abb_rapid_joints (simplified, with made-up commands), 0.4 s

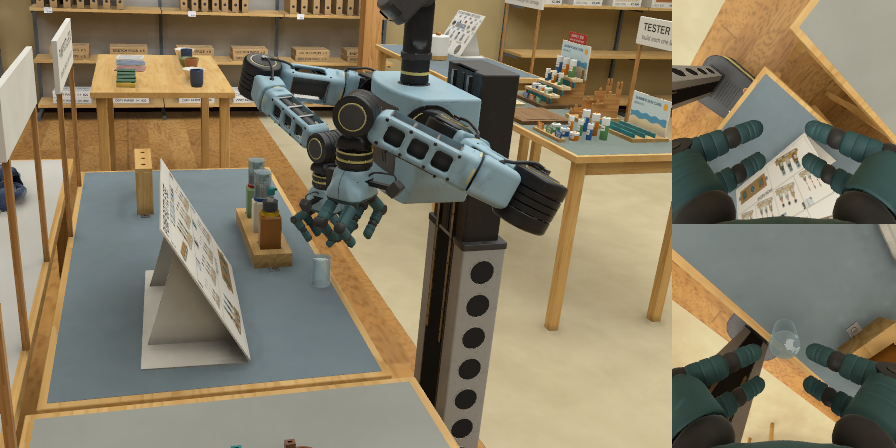R joints 100 7 -106 124 -90 72 -19, 243 32 96, 0 0 -100, 71 -70 0, 38, tips 19 -27 111, 19 27 111, -19 27 111, -19 -27 111. L joints 113 104 -89 131 -79 112 69, 294 403 251, 0 1 -100, 75 66 0, 36, tips 19 26 110, 19 -26 110, -19 -26 110, -19 26 110. Torso joints 683. Base. Camera 631 1526 728, -25 -90 -35, -97 25 5
T_ROB_R: MoveAbsJ [99.9,6.6,-106.3,123.9,-89.9,72.1,-19.3], v10, fine, tool0;
T_ROB_R: g_MoveTo 37.6;
T_ROB_R: Set_thumb [18.7,-26.8,111.1];
T_ROB_R: Set_index [18.6,27.0,111.3];
T_ROB_R: Set_middle [-18.6,26.6,110.9];
T_ROB_R: Set_ring [-18.6,-27.1,111.4];
T_ROB_L: MoveAbsJ [112.8,104.5,-88.6,130.8,-78.9,111.7,69.4], v10, fine, tool0;
T_ROB_L: g_MoveTo 35.6;
T_ROB_L: Set_thumb [18.7,25.8,110.1];
T_ROB_L: Set_index [18.6,-26.0,110.2];
T_ROB_L: Set_middle [-18.6,-25.8,110.4];
T_ROB_L: Set_ring [-18.6,25.6,109.9];
Set_torso [683.3];
Set_base [0.0,0.0,0.0];

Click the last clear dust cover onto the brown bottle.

T_ROB_R: MoveAbsJ [94.6,4.2,-114.0,120.5,-98.5,67.1,-18.2], v150, fine, tool0;
T_ROB_R: g_MoveTo 37.7;
T_ROB_R: Set_thumb [18.7,-26.7,110.9];
T_ROB_R: Set_index [18.6,27.1,111.4];
T_ROB_R: Set_middle [-18.6,26.7,110.2];
T_ROB_L: Set_thumb [18.7,25.8,110.0];
T_ROB_L: Set_index [18.6,-26.4,110.1];
T_ROB_L: Set_middle [-18.6,-26.4,110.2];
T_ROB_L: Set_ring [-18.6,26.0,109.9];
